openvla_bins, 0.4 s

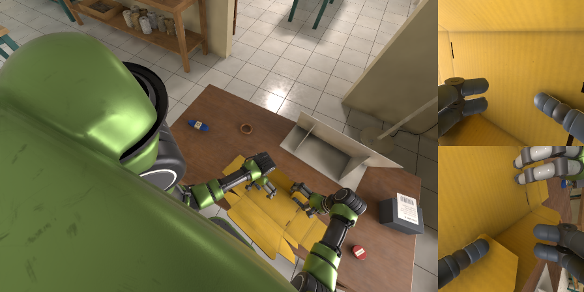R 335 218 843, -65 -17 74, -30 -84 -46, 46, tips 0 -32 129, 12 31 131, -12 31 131. L 220 225 878, 38 78 50, -54 -25 80, 47, tips 0 33 129, 12 -31 131, -12 -32 130. Base. Camera 1680, 0 -48 -87

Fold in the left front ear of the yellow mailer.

139 160 105 136 148 54 95 128 127 128 128 128 128 128 128 128 128 128 128 128 128 128 124 128 128 129 128 128 128 128 128 128 128 128 128
